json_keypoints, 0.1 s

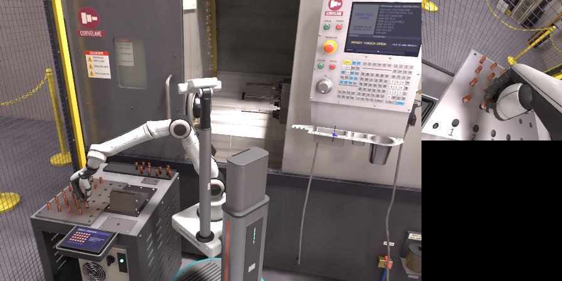R 480 508 916, -7 -5 -100, 90 42 -8, 4, tips 21 54 177, 34 78 178, 9 81 178, -15 61 79, -31 59 72. Base. Camera -1005 972 1863, 68 -61 -40, -66 -75 1
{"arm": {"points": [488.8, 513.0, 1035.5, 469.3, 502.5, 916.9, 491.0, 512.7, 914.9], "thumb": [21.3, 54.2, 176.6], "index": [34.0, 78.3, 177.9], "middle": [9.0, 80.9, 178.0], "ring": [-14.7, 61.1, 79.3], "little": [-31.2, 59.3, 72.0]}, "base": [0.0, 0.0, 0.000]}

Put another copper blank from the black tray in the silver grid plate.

{"arm": {"points": [487.4, 513.6, 1032.4, 469.8, 503.9, 913.7, 487.8, 512.3, 912.0], "thumb": [22.4, 68.6, 171.9], "index": [32.6, 71.2, 175.2], "middle": [8.3, 73.5, 174.9], "ring": [-14.6, 60.9, 79.3], "little": [-30.4, 58.9, 72.5]}}
